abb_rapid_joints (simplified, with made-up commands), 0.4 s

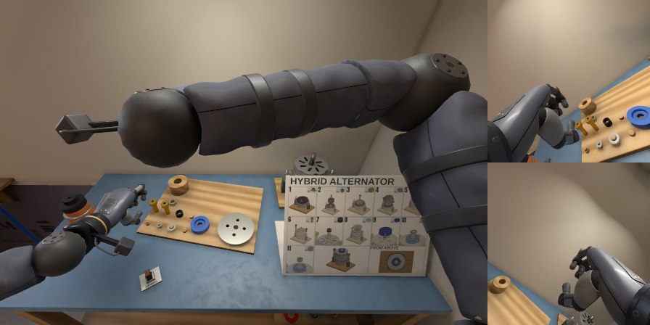R joints 116 9 -86 112 45 -103 97, 507 64 434, 58 0 -82, 82 -1 58, 18, tips 17 24 106, 17 70 107, 6 44 74, -10 41 66, -21 39 60. L joints 62 75 -84 129 -5 -42 87, 538 245 177, 56 -12 -82, -80 18 -57, 16, tips 17 -25 106, 17 -68 108, 6 -44 74, -10 -40 66, -22 -39 60. Torso joints 752. Base. Camera 137 -9 618, 79 -8 -60, -10 -99 0
T_ROB_R: MoveAbsJ [115.6,8.7,-85.8,112.2,45.4,-102.8,96.6], v10, fine, tool0;
T_ROB_R: g_MoveTo 17.6;
T_ROB_R: Set_thumb [17.3,24.3,106.5];
T_ROB_R: Set_index [17.2,70.2,107.2];
T_ROB_R: Set_middle [6.2,43.6,74.2];
T_ROB_R: Set_ring [-9.8,40.5,66.2];
T_ROB_R: Set_little [-21.3,39.1,60.0];
T_ROB_L: MoveAbsJ [62.4,75.4,-84.3,129.2,-4.6,-41.9,87.4], v10, fine, tool0;
T_ROB_L: g_MoveTo 15.7;
T_ROB_L: Set_thumb [17.4,-25.3,106.2];
T_ROB_L: Set_index [17.5,-68.0,108.2];
T_ROB_L: Set_middle [6.2,-43.9,73.7];
T_ROB_L: Set_ring [-10.2,-40.5,65.7];
T_ROB_L: Set_little [-21.6,-39.0,60.0];
Set_torso [752.4];
Set_base [0.0,0.0,0.0];

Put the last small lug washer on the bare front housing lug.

T_ROB_R: MoveAbsJ [115.7,8.8,-85.8,112.3,45.4,-102.9,96.6], v400, fine, tool0;
T_ROB_R: g_MoveTo 17.4;
T_ROB_R: Set_thumb [17.3,24.2,106.5];
T_ROB_R: Set_index [17.2,70.3,107.2];
T_ROB_R: Set_middle [6.1,43.6,73.8];
T_ROB_R: Set_ring [-9.8,40.8,66.2];
T_ROB_R: Set_little [-20.9,39.1,60.3];
T_ROB_L: MoveAbsJ [62.4,75.4,-84.3,129.2,-4.6,-42.1,87.4], v400, fine, tool0;
T_ROB_L: g_MoveTo 15.8;
T_ROB_L: Set_thumb [17.3,-25.2,107.0];
T_ROB_L: Set_middle [6.2,-43.7,73.0];
T_ROB_L: Set_ring [-10.3,-40.4,65.8];
T_ROB_L: Set_little [-21.3,-39.1,60.0];
Set_base [0.0,0.0,14.0];
